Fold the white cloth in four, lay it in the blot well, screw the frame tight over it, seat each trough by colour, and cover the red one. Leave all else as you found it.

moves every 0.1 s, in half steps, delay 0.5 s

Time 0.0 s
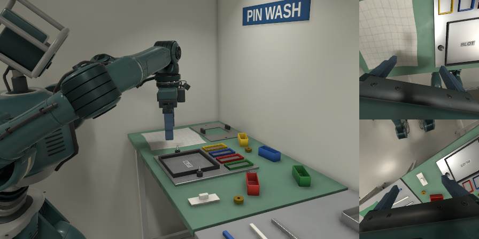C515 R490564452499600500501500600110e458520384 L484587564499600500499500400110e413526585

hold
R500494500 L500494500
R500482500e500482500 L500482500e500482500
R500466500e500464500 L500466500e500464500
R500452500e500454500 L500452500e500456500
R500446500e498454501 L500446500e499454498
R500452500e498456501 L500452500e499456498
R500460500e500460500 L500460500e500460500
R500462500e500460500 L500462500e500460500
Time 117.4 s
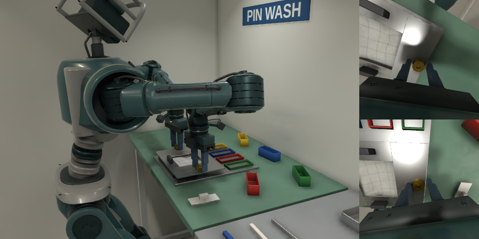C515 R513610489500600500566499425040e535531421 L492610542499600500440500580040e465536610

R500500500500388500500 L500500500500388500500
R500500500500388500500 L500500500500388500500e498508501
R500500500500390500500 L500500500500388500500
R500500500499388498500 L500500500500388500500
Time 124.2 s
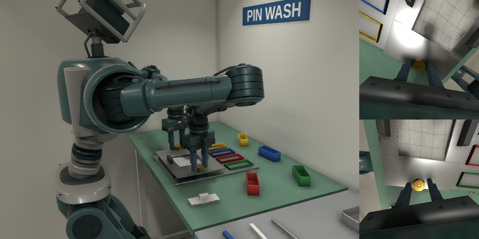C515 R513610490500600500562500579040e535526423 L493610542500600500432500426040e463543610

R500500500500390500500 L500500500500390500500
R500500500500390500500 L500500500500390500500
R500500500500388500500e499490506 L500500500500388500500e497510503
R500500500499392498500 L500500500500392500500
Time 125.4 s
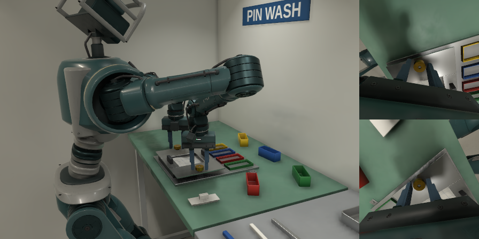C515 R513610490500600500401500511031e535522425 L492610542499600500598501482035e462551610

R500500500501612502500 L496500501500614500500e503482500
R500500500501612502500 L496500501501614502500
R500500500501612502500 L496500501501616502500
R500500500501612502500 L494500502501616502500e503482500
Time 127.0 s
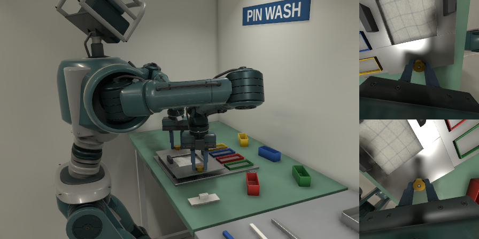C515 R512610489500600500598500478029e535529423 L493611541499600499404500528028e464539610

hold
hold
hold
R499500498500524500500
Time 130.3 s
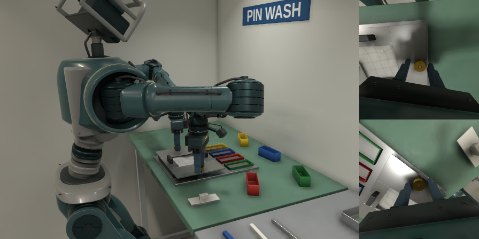C515 R512610489500600499470500405043e535534421 L493610541499600499495501600044e465535609

R602488489500436500500 L573490491500422487540e531494472
R602490489500434500500 L573492491499422486532e530492473
R604492487500434500500 L573492491496422483500
R604496487500434497500 L573492491494422484500
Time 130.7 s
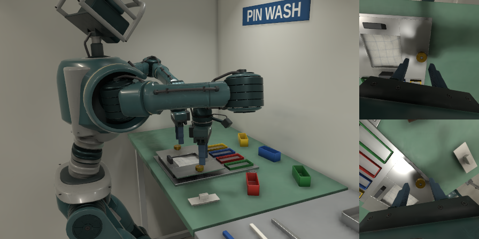C515 R518602489500600500483500401055e534530417 L497602541502600500477500597056e466531608

R604500487500434497500 L573494491492422484500
R604502487499434498500 L575496490490422482500
R605504489499434498500 L573498491489422480500
R603508490500436497500 L573498491486424480500e526504466
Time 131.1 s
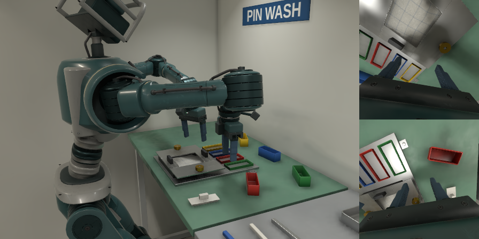C515 R543598486499600500535500406055e532528413 L515599539511599504422506562096e475530601

R604512487500436497500 L575498493485424479500
R604512487500434497500 L575498493483424480500
R593510491499442498500 L573502491481426480500
R573510491499454498500 L573504491479426478500
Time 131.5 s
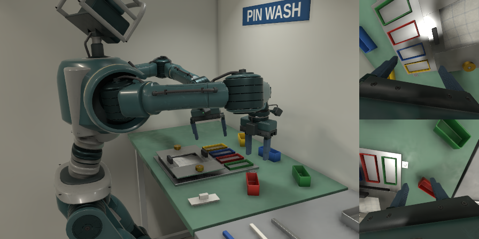C515 R563598483500600500571500430055e533530415 L530598537519598508403518515106e479532596

R546506496500468497500 L573504491478426477500
R520504499 L572506490478428477500
L572506490477430475500e522520451
L573506491474430475500e517516452
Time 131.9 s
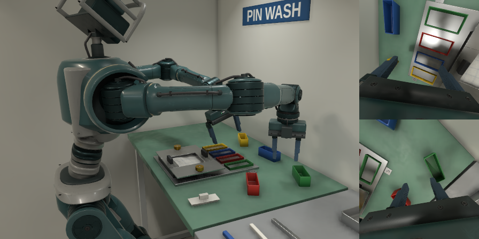C515 R588601480500600500597500476055e537535428 L548598535529595512418531451106e486535586

R500500500500500500500 L573506491471430474500
R500500500 L573508491471430474500
L566506492472438476500
L552506494478452479500
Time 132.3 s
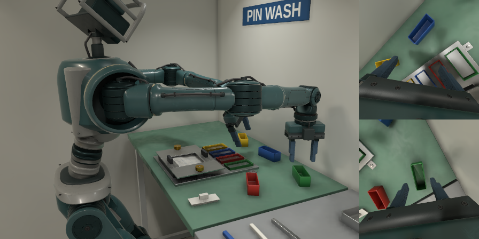C515 R596602479500600500600500494055e537536433 L564599533537592515463530412106e491540576

L533502496486470486500
L514502499494488492500
hold
hold
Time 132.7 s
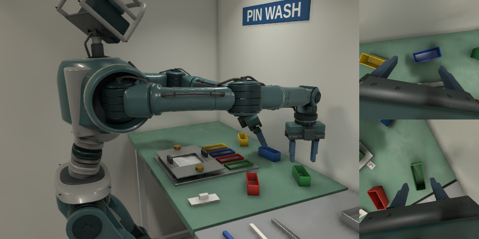C515 R596602479500600500600500494055e537536433 L580601531545587519517512402106e494545563

hold
R498526501500502500500 L499514496500492500500
R500550503500504500500 L499528493500484500500
R498558501500504500500 L500540490500484500500
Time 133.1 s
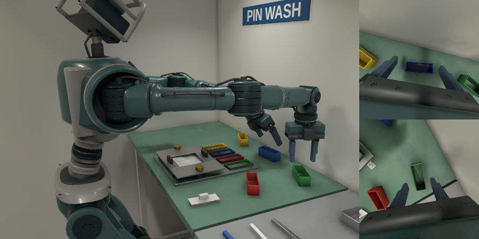C515 R596602479500600500600500494055e537536433 L586602530549585520536501407106e495547559

R501550502 L499544496500490500500
R501534502 L499540498
R498520501 L500532500
L500522500
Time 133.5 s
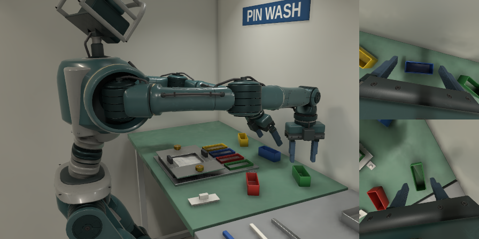C515 R596604479500600500600500494055e537537433 L585602530549585521538501408106e495547558

L500514500
R502500499
hold
hold
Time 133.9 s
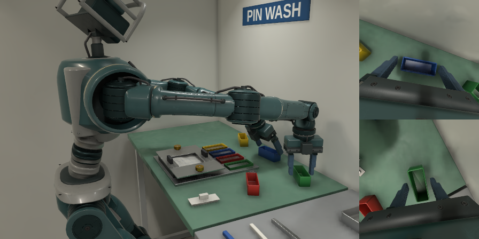C515 R596615480500600500600500492055e537543436 L585612529547585524546501411106e495552551

hold
R500500500500500500460 L500500500500500500460
R500500500500500500460 L500500500500500500460
R500500500500500500460 L500500500500500500460
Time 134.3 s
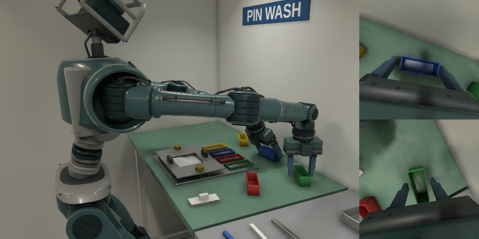C515 R596615479500600500600500492055e537543435 L585615529547585524545501411106e495553551

R500500500500500500460 L500500500500500500460
R500500500500500500464 L500500500500500500460
L500500500500500500490
L500500500500500500490
L500500500500500500490
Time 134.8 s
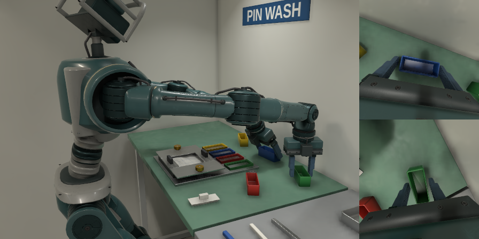C515 R596615479500600500600500492039e537543435 L585615529547585524545500411092e495553551

L500484500
L500456500e506470513
L493436501500506503500
L481432502499518508500
R498486501 L468448505500532513500
R498460501 L457470507501546517500
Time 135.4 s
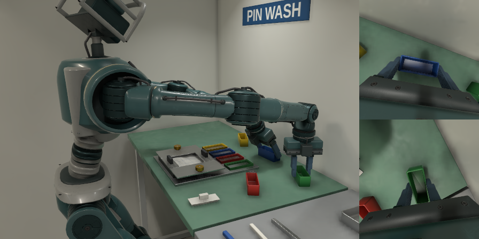C515 R596615479500600500600500492034e537543435 L585614529547585524545501411089e495553551

R494438502500506500500 L448486509500554518500
R480430511498514501500 L447490508498556517500
R458440524500528503500 L447492508497556513500e475494570
R434462539501544502500e495462475 L447496508496556511500
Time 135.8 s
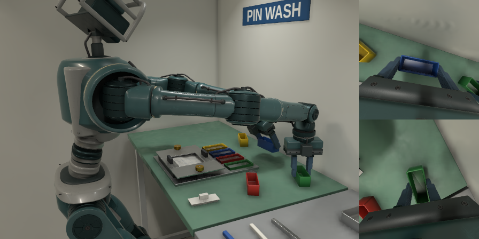C515 R596615479500600500600500492034e537542435 L583601529546587520537502407089e495545562

R417480547500556500500e496468480 L448498509496556508500
R411486553501562502500 L448498509494556505500
R410492554501562502500 L447500508493558504500
R410502551500562503500 L447506508493556501500
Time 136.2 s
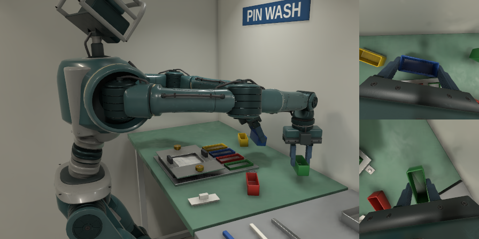C515 R594604481500600500599499487034e537537432 L573598531540591505503504400089e491544574

R411508553500562503500 L448506509492556496500
R411514553501562502500 L448508509489556493500
R422516546500556500500 L448510509488556492500
R438514535500544500500 L447510508488554489500
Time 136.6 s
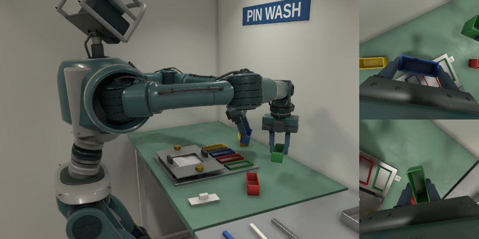C515 R575598492501600500584499445034e536530428 L560597533532593484457499410089e483545590

R459508526501530502500 L454508507490548488500
L463508505491538489500e469514523
R497500503 L477504503494526492500e479508515
L488502502e492500506
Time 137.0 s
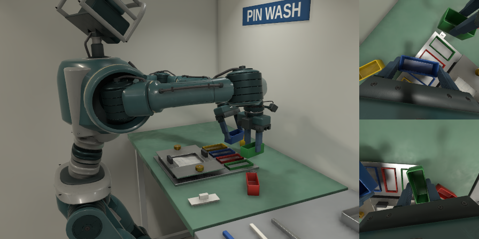C515 R558599502500600500555500417034e537529431 L550598534525591468427496432089e476549598

hold
L500500500
hold
R503510500 L500512500
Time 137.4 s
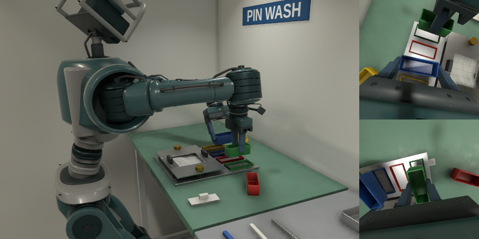C515 R549601507500600500535500406034e537529434 L540600536518586451407499464089e467554605

R506530501 L502530499
R507542502500498500500 L500542497
R504542502 L499540498
R503532500 L500532500
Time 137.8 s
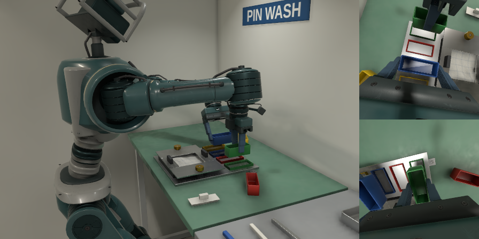C515 R549601507500600500535500406034e537529434 L539600536517585451406500467089e467554606

R502524499 L501524502
R500516500 L500518500
R498514501 L500512500
R498510501 L500508503
